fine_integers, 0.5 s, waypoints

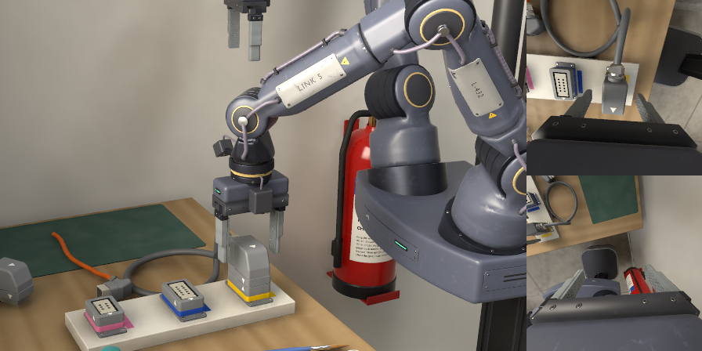R 388 -219 350, 0 0 -100, 0 -100 0, 110. L 484 117 98, 0 0 -100, -99 -14 0, 80. Camera 905 1318 677, -32 -88 -34, -94 33 3
38818,-21945,34972,-31409,7,28,11000,48395,11670,9795,-23767,20544,-4,8000

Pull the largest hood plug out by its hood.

38819,-21931,34974,-31412,7,16,11000,48336,11742,8407,-23749,20560,-16,8000
